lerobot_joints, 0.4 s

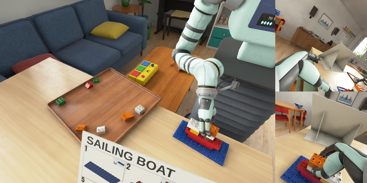R joints 4 16 -28 124 31 -85 75, 385 -72 93, 5 44 -90, 100 -9 1, 30, tips 13 18 104, 17 60 105, 4 61 105. L joints 2 80 -45 107 24 39 96, 362 279 152, 10 -98 -16, -99 -11 5, 81, tips 13 10 103, 18 -89 104, 3 -89 105. Torso joints 286. Base. Camera 754 -138 549, -61 -38 -70, -53 85 0
{"right_j1.pos": 3.9, "right_j2.pos": 15.9, "right_j3.pos": -28.2, "right_j4.pos": 124.4, "right_j5.pos": 30.6, "right_j6.pos": -84.7, "right_j7.pos": 74.9, "right_grip.pos": 37, "right_thumb_x.pos": 13.3, "right_thumb_y.pos": 18.0, "right_thumb_z.pos": 104.1, "right_index_x.pos": 16.7, "right_index_y.pos": 60.3, "right_index_z.pos": 105.3, "right_middle_x.pos": 3.6, "right_middle_y.pos": 60.5, "right_middle_z.pos": 105.2, "left_j1.pos": 2.0, "left_j2.pos": 79.6, "left_j3.pos": -44.7, "left_j4.pos": 106.6, "left_j5.pos": 24.2, "left_j6.pos": 39.1, "left_j7.pos": 96.4, "left_grip.pos": 100, "left_thumb_x.pos": 12.7, "left_thumb_y.pos": 10.3, "left_thumb_z.pos": 103.3, "left_index_x.pos": 17.8, "left_index_y.pos": -89.0, "left_index_z.pos": 104.3, "left_middle_x.pos": 3.4, "left_middle_y.pos": -89.5, "left_middle_z.pos": 105.3, "t1.pos": 286.4, "forward.pos": 0.0, "left.pos": 0.0, "turn_left.pos": 0.0}

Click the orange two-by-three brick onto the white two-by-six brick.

{"right_j1.pos": 4.0, "right_j2.pos": 15.6, "right_j3.pos": -28.0, "right_j4.pos": 124.9, "right_j5.pos": 31.2, "right_j6.pos": -85.9, "right_j7.pos": 75.2, "right_grip.pos": 55, "right_thumb_x.pos": 13.2, "right_thumb_y.pos": 11.0, "right_thumb_z.pos": 104.1, "right_index_x.pos": 16.9, "right_index_y.pos": 66.3, "right_index_z.pos": 105.3, "right_middle_x.pos": 3.6, "right_middle_y.pos": 68.0, "right_middle_z.pos": 105.2, "left_j1.pos": 2.1, "left_j2.pos": 79.6, "left_j3.pos": -44.8, "left_j4.pos": 106.6, "left_j5.pos": 24.2, "left_j6.pos": 39.2, "left_j7.pos": 96.4, "left_grip.pos": 100, "left_thumb_x.pos": 12.7, "left_thumb_y.pos": 10.2, "left_thumb_z.pos": 103.3, "left_index_x.pos": 17.8, "left_index_y.pos": -89.0, "left_index_z.pos": 104.3, "left_middle_x.pos": 3.4, "left_middle_y.pos": -89.4, "left_middle_z.pos": 105.3, "t1.pos": 286.7, "forward.pos": 0.0, "left.pos": -0.1, "turn_left.pos": 0.0}
